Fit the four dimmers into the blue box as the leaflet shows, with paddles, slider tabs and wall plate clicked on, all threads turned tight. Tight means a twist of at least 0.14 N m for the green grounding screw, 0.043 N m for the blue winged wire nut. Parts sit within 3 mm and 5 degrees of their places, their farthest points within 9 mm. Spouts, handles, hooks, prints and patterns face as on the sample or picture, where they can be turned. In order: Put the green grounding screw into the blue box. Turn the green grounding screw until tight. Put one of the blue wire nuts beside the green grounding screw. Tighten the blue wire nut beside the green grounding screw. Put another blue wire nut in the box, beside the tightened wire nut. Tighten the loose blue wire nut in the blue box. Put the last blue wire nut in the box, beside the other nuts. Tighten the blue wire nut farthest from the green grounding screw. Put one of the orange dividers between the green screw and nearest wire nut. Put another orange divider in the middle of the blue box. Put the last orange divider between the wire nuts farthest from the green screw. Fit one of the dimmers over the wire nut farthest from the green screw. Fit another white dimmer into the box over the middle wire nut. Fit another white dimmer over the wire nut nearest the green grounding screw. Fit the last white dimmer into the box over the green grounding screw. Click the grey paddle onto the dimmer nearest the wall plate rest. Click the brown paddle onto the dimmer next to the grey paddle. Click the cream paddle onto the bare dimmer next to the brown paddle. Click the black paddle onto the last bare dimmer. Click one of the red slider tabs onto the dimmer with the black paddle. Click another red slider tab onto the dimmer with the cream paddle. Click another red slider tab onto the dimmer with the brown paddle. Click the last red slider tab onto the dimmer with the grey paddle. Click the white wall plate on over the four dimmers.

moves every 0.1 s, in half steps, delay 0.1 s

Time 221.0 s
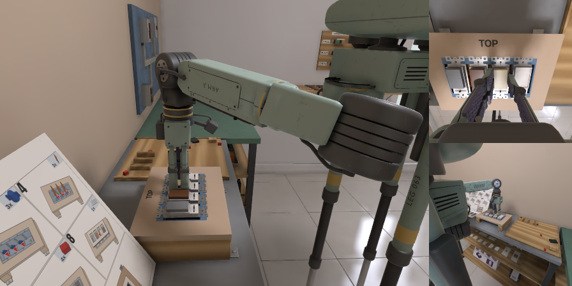C521 R483576390500600500493500600027e551528331

R500500500500500500506
hold
R500498500
R500496500
R500484503500502500500
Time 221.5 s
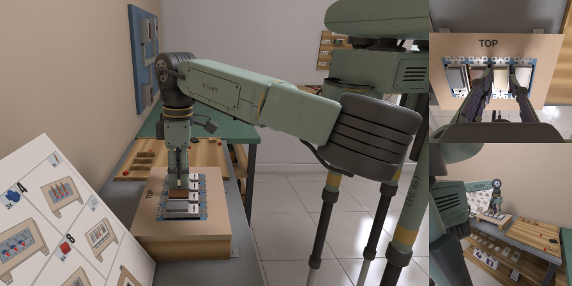C521 R483576390500600500493500600033e551527331

R500470514500506500500
R498464544500514500500
R499466576500522500500
R499476605499530499500
R499484622500534500500
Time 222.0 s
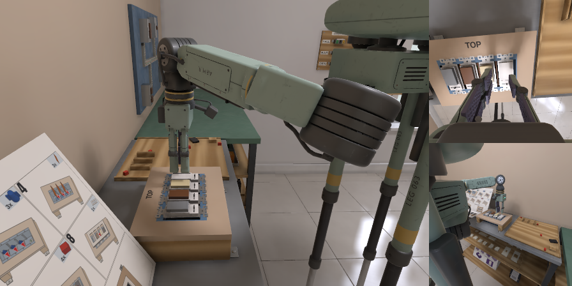C521 R483569401500600500505500600033e546524335

R499492630500538500500
R499496633500540500500e413484572
R498500632500542500500e417484579
R498502632503542500500
R499506627503542500500
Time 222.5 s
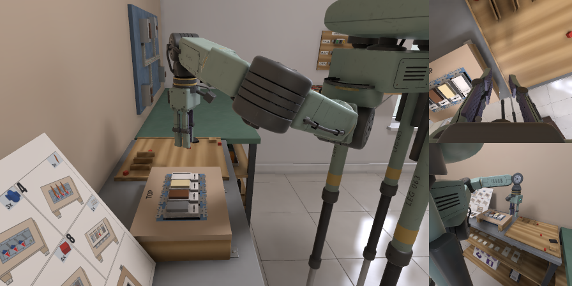C521 R483567434500600499538501592033e524519352

R499508630501542501500
R499510633501542501500
R499512627500540500500
R499516630501540499500
R499520630501540501500
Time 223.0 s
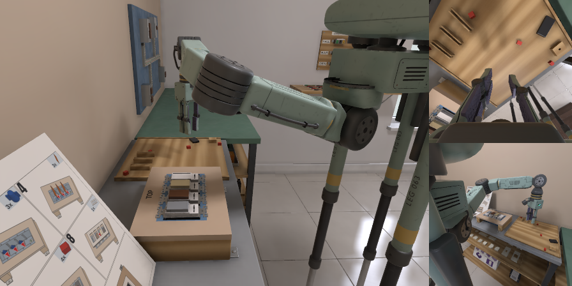C521 R482570470501600499572500570033e503521384

R498522629501538501500
R498528623501536501500
R498536615501532501500
R498542595501524501500
R498542558501514501500
